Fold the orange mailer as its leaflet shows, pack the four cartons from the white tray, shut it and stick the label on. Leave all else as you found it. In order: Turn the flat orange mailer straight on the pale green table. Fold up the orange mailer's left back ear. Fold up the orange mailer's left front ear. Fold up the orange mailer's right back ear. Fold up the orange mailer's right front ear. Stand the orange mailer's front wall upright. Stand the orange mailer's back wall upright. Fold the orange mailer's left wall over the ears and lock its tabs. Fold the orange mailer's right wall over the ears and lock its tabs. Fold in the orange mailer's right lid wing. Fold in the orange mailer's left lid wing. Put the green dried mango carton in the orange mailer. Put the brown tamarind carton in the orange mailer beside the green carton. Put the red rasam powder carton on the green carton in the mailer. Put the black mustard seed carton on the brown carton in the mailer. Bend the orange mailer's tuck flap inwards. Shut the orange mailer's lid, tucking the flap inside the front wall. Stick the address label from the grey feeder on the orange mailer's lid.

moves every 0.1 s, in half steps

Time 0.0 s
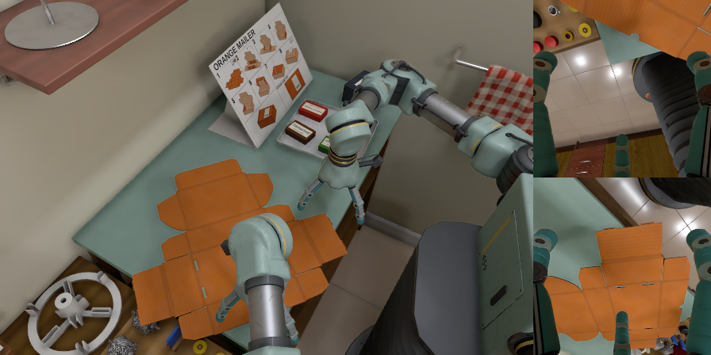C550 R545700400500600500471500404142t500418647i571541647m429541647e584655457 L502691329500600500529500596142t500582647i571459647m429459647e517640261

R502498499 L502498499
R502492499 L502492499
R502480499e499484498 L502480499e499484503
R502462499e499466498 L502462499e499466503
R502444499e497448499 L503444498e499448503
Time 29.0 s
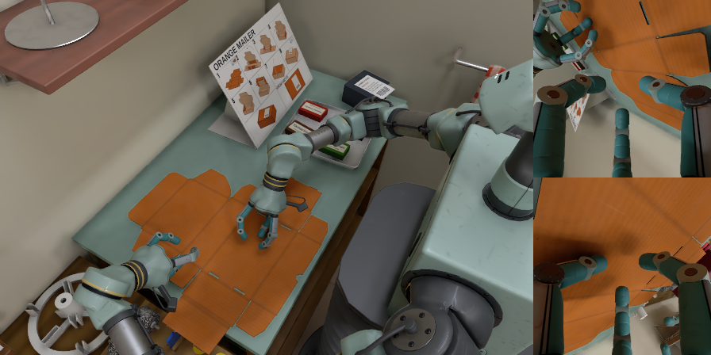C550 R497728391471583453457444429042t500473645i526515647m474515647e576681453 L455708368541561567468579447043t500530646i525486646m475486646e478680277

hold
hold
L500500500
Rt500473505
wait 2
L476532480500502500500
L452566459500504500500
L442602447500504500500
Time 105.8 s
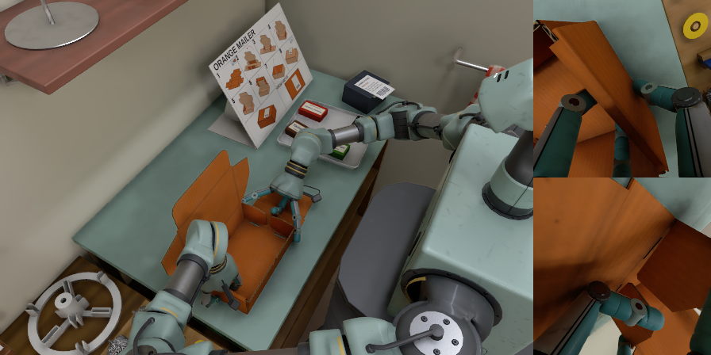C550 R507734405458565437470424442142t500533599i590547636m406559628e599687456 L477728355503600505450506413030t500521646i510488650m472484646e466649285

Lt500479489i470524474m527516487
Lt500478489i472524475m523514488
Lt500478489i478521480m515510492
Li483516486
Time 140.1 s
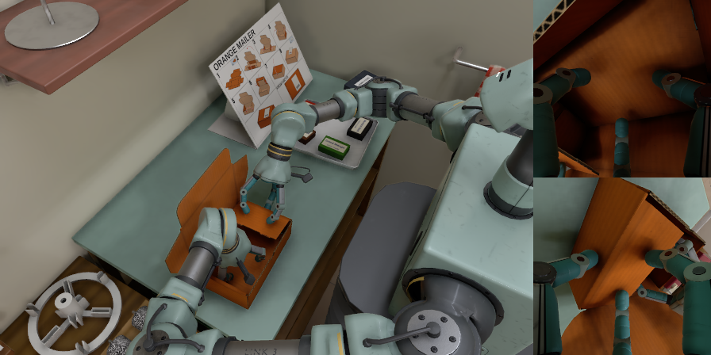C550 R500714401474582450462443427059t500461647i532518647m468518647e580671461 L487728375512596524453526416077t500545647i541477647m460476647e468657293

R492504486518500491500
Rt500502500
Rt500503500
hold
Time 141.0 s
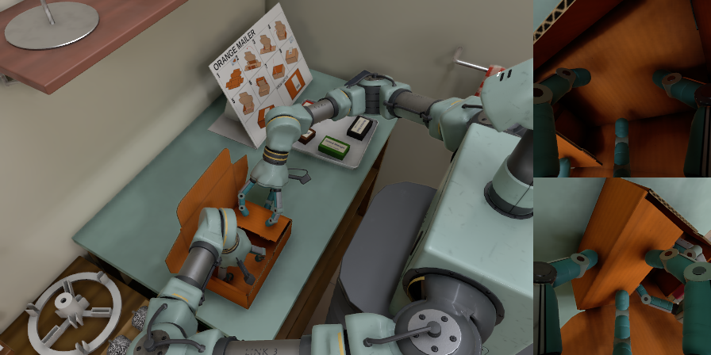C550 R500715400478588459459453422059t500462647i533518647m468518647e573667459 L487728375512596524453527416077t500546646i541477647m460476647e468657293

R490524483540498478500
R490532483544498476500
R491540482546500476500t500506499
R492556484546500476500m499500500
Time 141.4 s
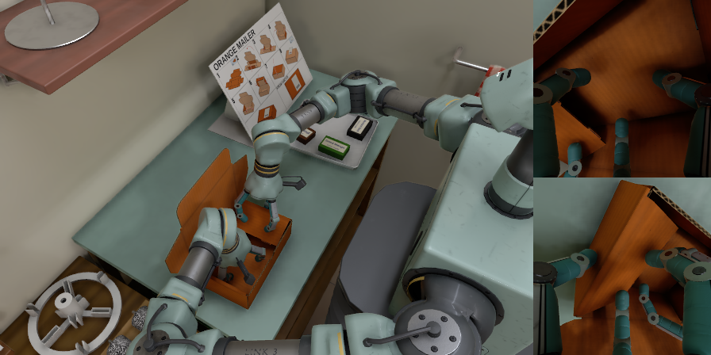C550 R499719399489597479455476414060t500461647i533518647m468518647e560661454 L487728375512596524453527416077t500546646i541477647m460476647e468657293

R495568489545500477500t500507499
R503564505533500482500
R513548525t500508498
R519528535 Lt500514500
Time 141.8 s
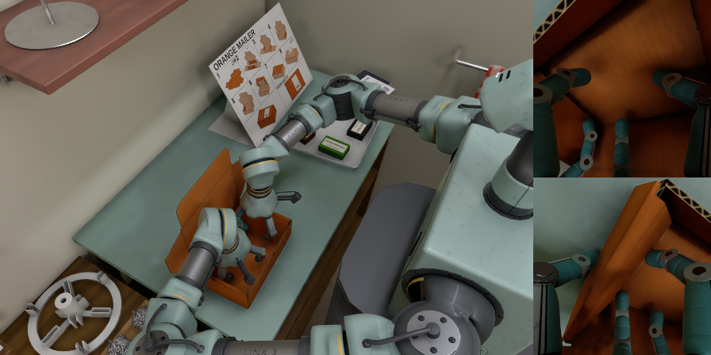C550 R499728400499600498454498411058t500464647i532519647m467519647e551660447 L487728375512596524453527416077t500546646i541477647m460476647e468657293

R521514539
R515506528t500498501
Rt500495501i500498500
R506502510502500499500i500495500m501496500
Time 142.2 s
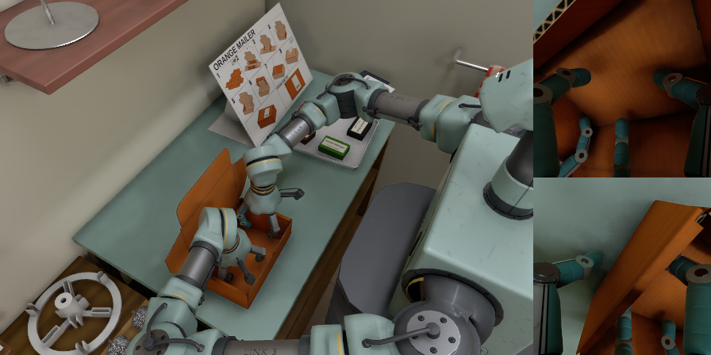C550 R502729404500600499454499411061t500466646i532524647m467524647e554660450 L487728375512596524453526416077t500546646i541477647m460476647e468657293

Ri499494499m501494499 Lt500513501
hold
Ri499492499m502492499
R504502507i498491500m502491499
R507504512m503490499 L496524490
R511504519502502499500i498490500m503489499 L495524489
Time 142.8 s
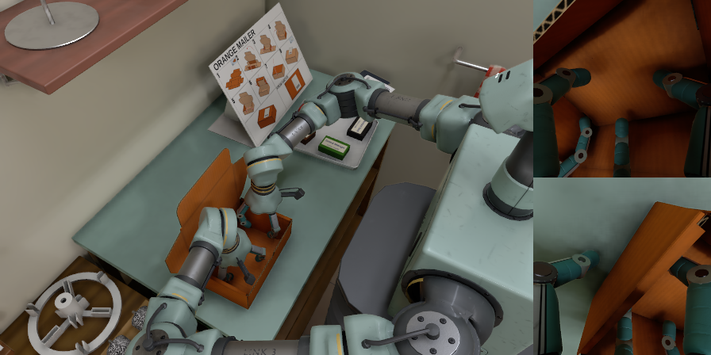C550 R502729404499600499454499411063t500463646i532525647m467524647e554660450 L487728375512596524453526416077t500546646i541477647m460476647e468657293

R515504524i498489499m503488499 L495526489
R517504527i498488499m504487499 L494528487
R516502530i498486499 Lt500514502
R514500527i498486499m505485498 L494528487
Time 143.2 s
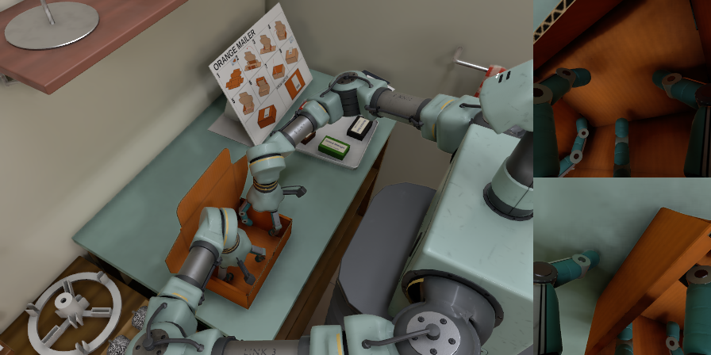C550 R503729406499600499454499411063t500463646i531526647m467525647e556660452 L487728375511597523453526416077t500545646i541477647m460476647e468657294

Ri498485499m505484498 L494528487
Ri499484498m505483497
Ri500485498m505485497 Lt500516501
Ri500484498m505485497
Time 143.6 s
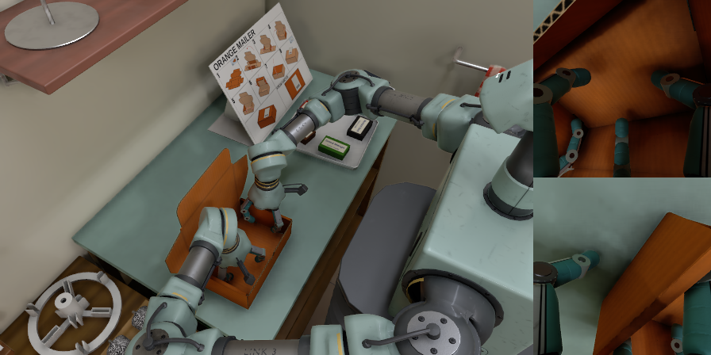C550 R504729407499600499454499411060t500463646i531521647m467521647e557660452 L486728375511597523453525415076t500544647i541477647m460476647e467657294

R506498510m505485497
Ri500484497 Lt500517500
R506496510502502499500t500495500i504487497m501487497
R500484500504504507500t500490500i511490498m495491498 L496526493t500518500
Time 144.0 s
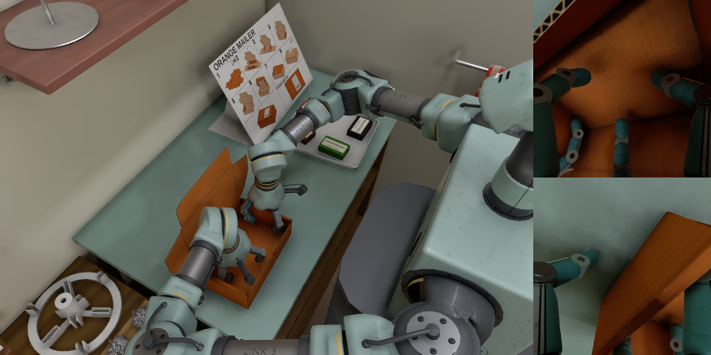C550 R504729407499600499454499411061t500461646i532520646m467520647e557660452 L486728375511597523453525415076t500544646i541477647m460476647e467656294

R494470490509506515500i512491498m494491498 L497524495
R492456484515510528500t500494500i513492498m493492498 L498522497
R491446482521512539500i509494499m494494498 Lt500518500
R494440490523514545500i505498499m495496498e499468510
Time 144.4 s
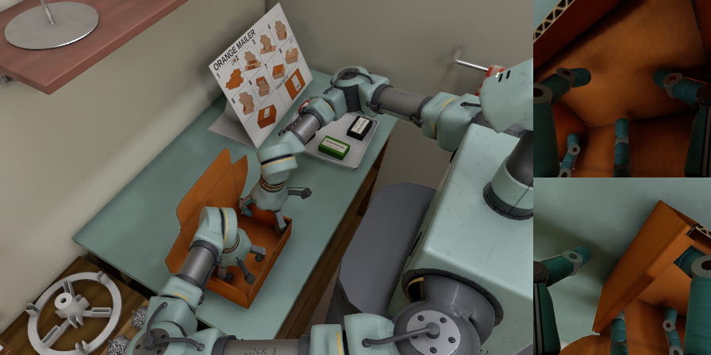C550 R503724405485599508450499413075t500453646i545513645m459515645e557658453 L487728375512596523453526415078t500547646i541477647m460476647e468657294

R499438498521512546500i502502500m495497499
R504450510517510539500i498506501m496499500 Lt500516501
R509466518512508530500i496508502m498500501e519478519 Lt500515501
R511482522507506519500i495508501m499501501e520486518 Lt500515502
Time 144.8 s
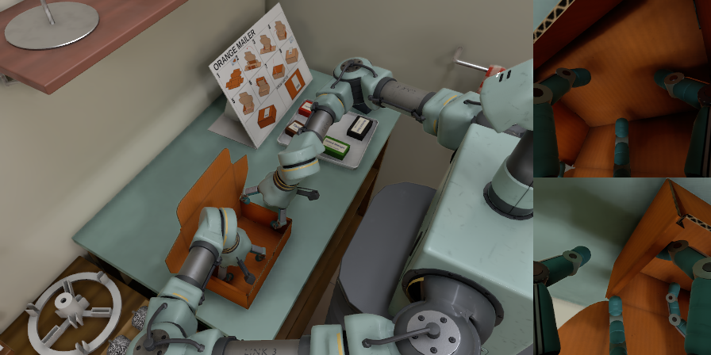C550 R503716407466593518446496416079t500453646i544519646m455515645e558653455 L487728375512596524453527416078t500547645i541477647m460476647e468657293

R510492520m503506501e519490516 Lt500514502
R508500514i498503500m504508501e513494511
R505506509 L498524492
R503512505
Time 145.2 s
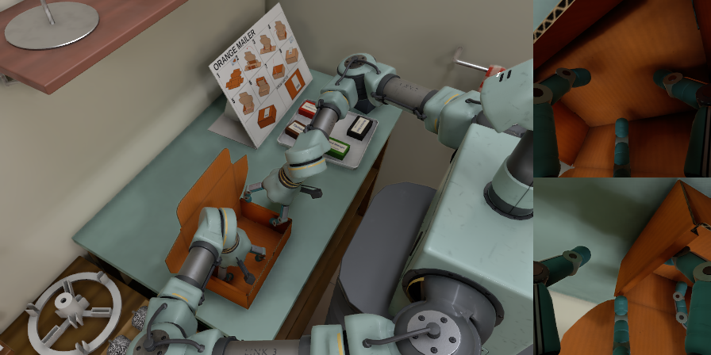C550 R504716409464591519445495416079t500453646i541525646m459523646e560652457 L487728375512596524454527416077t500546646i541477647m460476647e468657293

R500518504e503502501 Lt500514502
R501520502e499502498
R501522502i500497500e496498498
R500524500i500496501m501500501 Lt500514501
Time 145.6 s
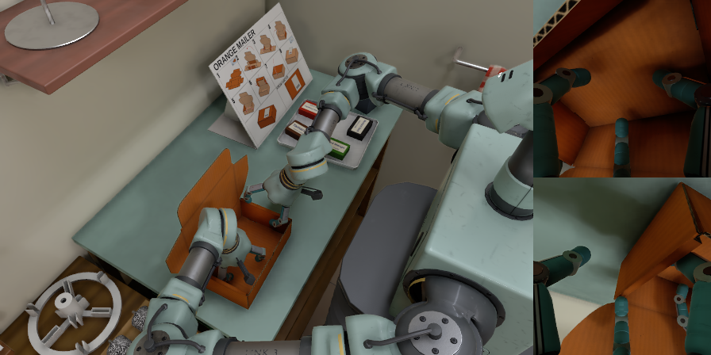C550 R504718409462591519445494416080t500453646i541526646m458523645e561652458 L487728375512596524453527416077t500546647i541477647m460476647e468657293

R499526503
Ri499496500
R499518503i499496500m503500502
R498502501i499496500
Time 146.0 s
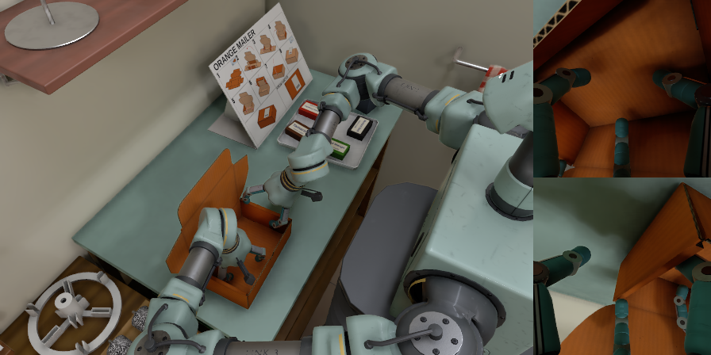C550 R504719409461590518446494416083t500453646i541525647m454526646e561652458 L487728375512596524453527416077t500546646i541477647m460476647e468657293

R497484495i499496500m507498502
R491472482498500485500m509496501
R485466472496496482500m509496500
R487470471495496484500i498496499
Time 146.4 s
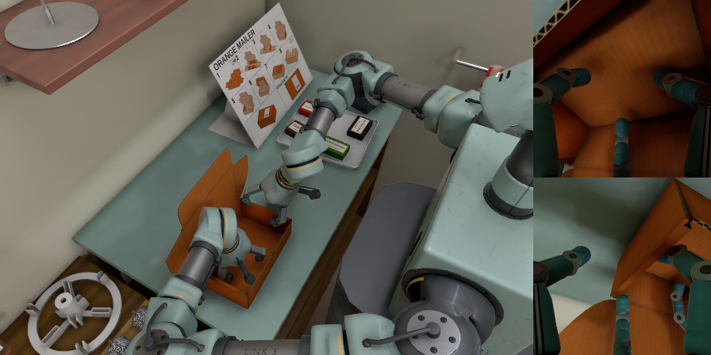C550 R503716407467593517446496416076t500453646i541521647m462523647e558650456 L487728375512596524454526415077t500546646i541477647m460476647e468657293

Ri500500499m500500499e478482487
Ri500502500m497501500
R497496495i501503500m497501500 Lt500513501
hold
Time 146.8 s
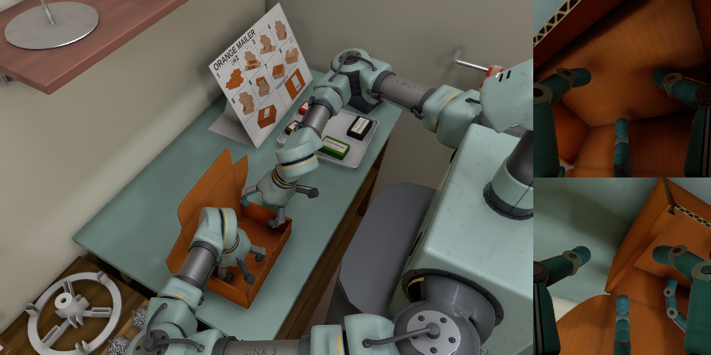C550 R502714406469594516446497416077t500453646i540523646m460524647e556647455 L487728375512596524453526416077t500546646i541477647m460476647e468657293

hold
R498492501489496490500t500504500i496498500m504497500 L500526493
R498482501478490479500t500512500i490494500m510494500 L501528495
R499474503470486469500t500512500i490494500m510494500 L503530493
R501468506466484464500t500512500i490494500m511494500
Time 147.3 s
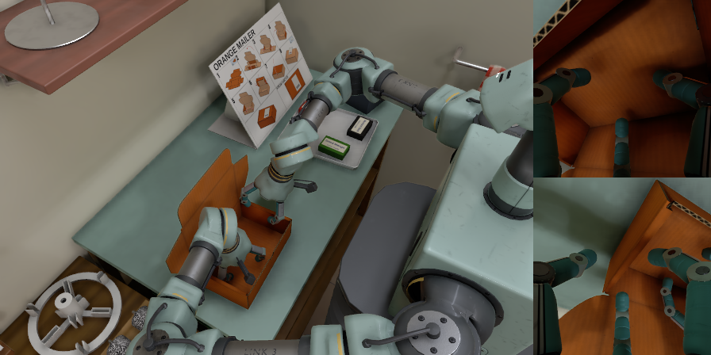C550 R502713406477597507449494414060t500462647i534519647m467519647e558647456 L487728375511596524453526416077t500546646i541477647m460476647e468657293

R515454521474486465500t500503500i496498500m504497499
R529444536482488467500t500510497i487493496m514492495
R532444553480492482500t500501500i498499500m502499500
R529452562472496501500t500509498i490494497m511494497
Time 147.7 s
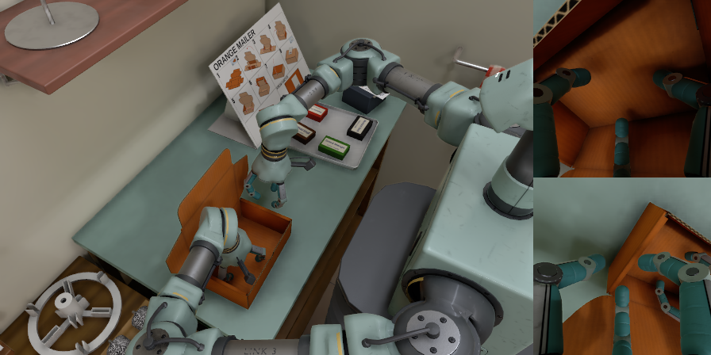C550 R506705410493600494454492412039t500471645i524513645m478513645e561642460 L487728375511597523453526416077t500546646i541477647m460476647e468657294

R518468564463500516500t500499502i502501502m497502502 Lt500512502
R509480560458502523500t500505499i493496498m506496498
R502488553456502527500t500497501i504503502m495503502 L500528493509500495500
R499492548454502528500
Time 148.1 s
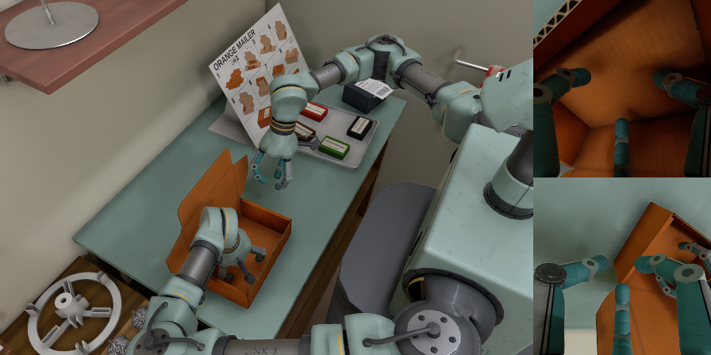C550 R508701418485595474455470416033t500474646i521512645m480512645e578645468 L487728375511597523453526416077t500546646i541477647m460476647e468657293

R498494546454502528500i505503502
R498494546454504528500
R495494545454504528500
R495494545454504528500
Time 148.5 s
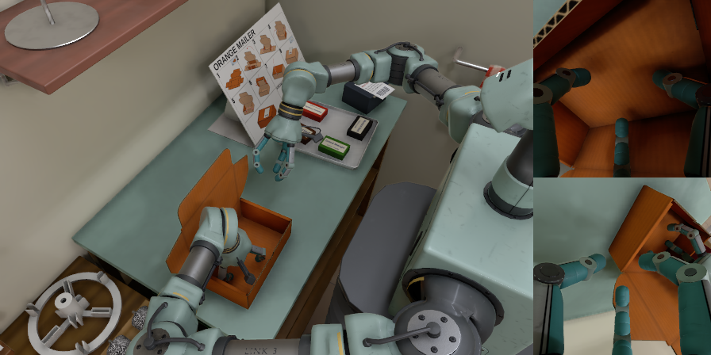C550 R507700425471583452461444427043t500471646i525515647m475515647e592653470 L487728375511597523453526416077t500546646i541477647m460476647e468657293

R495496545455504530500
R496496543457504529500
R496498533467502523500
hold
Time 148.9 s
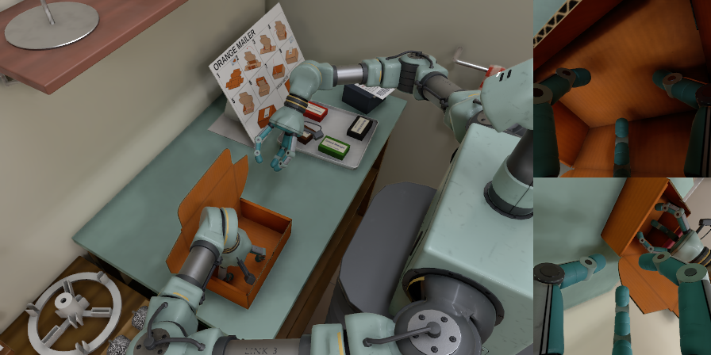C550 R507699431459565436469424443043t500471646i526515647m475515647e600659470 L487728375511597523453526416077t500546646i541477647m460476647e468657293

hold
hold
hold
hold
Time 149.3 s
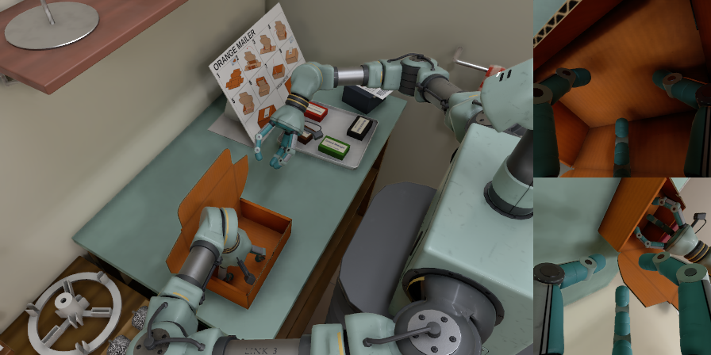C550 R506699432457561433472421446043t500471646i526515647m475515647e601660470 L487728375511597523453526416077t500546646i541477647m460476647e468657293

R463498504498496497500
R429500506497492495500
R407500489496490493500
R415500465499492494500
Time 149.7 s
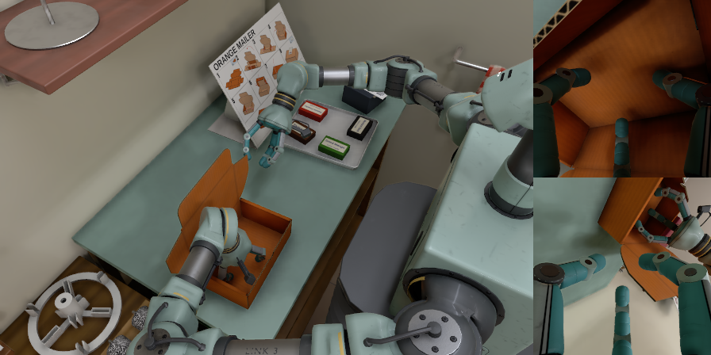C550 R497699432461561431472421446043t500471646i526515647m475515647e592661468 L487728375511597523453526415077t500546646i541477647m460476647e468657293

R464494445501496497500
R515490440503502501500
R543492441503508505500 Lt500512503
R550496444504512507500
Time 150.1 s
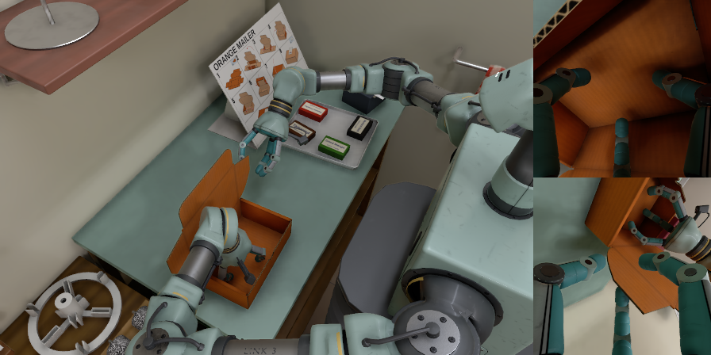C550 R498699424460562432471421445043t500471646i526515647m474515647e590662467 L487728375511597523453525415077t500545646i541477647m460476647e468657294

R541500440505514509500
R530502435505518509500e546504507 Lt500513502
R520504425508520509500e535506504
R511504418509524511500
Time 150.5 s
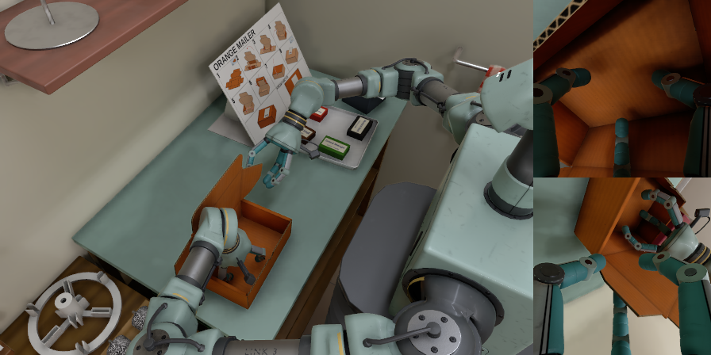C550 R502699415451562439470422445045t500471646i526515647m471513647e598663469 L486728375511597523453526415076t500545647i541477647m460476647e468657293

R497506410513526513500
R483508407514528515500m505503499 Lt500514501
R463510408514530515500
R445514414516532514500m505504500e436578452
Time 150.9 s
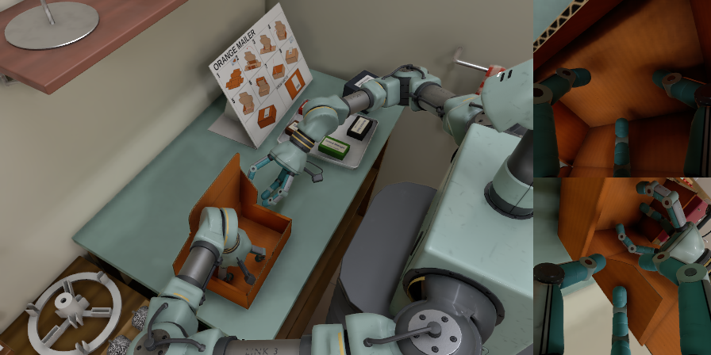C550 R500701403439562452467424444042t500471646i526515647m474512646e597666467 L487728375511597524453526416077t500546646i541477647m460476647e468657293

R431514432517532513500m504505501e428590439
R422512454517534513500m502505501e425590431
R423510474518532510500e432576434
R428508490517530508500m499503501e437550447 Lt500513501
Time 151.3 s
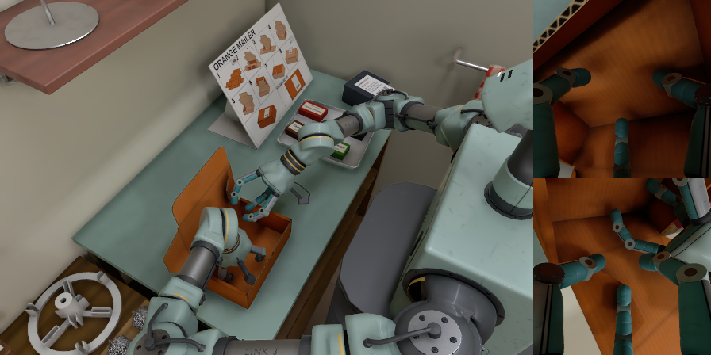C550 R489703396428562468462427443042t500471646i526515647m478516646e587679458 L487728375511597524453526416077t500546646i541477647m460476647e468657293

R438506503513524506500
R450502510m497502501
R466502509m496501501e479516480
R483500506m495501501e492518484
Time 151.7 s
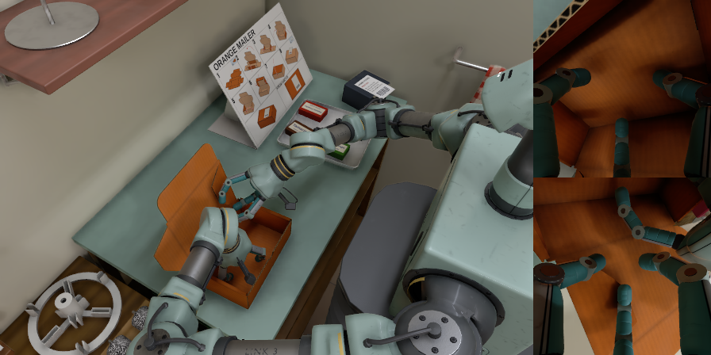C550 R482704398424561477459428444041t500471646i526515647m479516646e580683453 L487728375511597523453526415077t500546646i541477647m460476647e468657294

R514496492499496498500m494501501e514528484
R543492483493488497500m493502502e536532490
R566482478488480496500m492501502e551518506
R581476483484474493500m493501502e561498524
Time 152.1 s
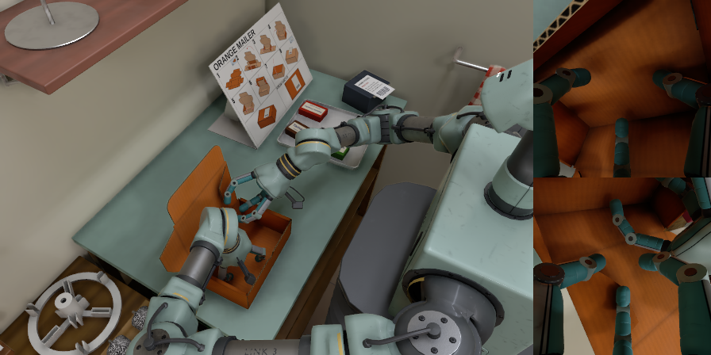C550 R488702396427561470461427444044t500471646i526515647m474516647e584687452 L487728375511597523453526415077t500546646i541477647m460476647e468657294

R593476490483470492500m494500501 Lt500512502
R600480500484470489500m496501500
R600486510485472491500m498501500
R596492519488478491500
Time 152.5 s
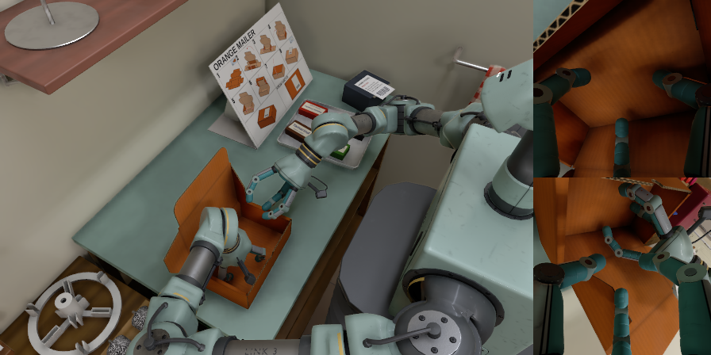C550 R503699395435561455466424445046t500471646i526515647m470516647e596684457 L487728375511597523453526415077t500546646i541477647m460476647e468657293

R590492525490480492500m503499499
R584494526491484494500m504499499
R561494519494488494500
R535496511
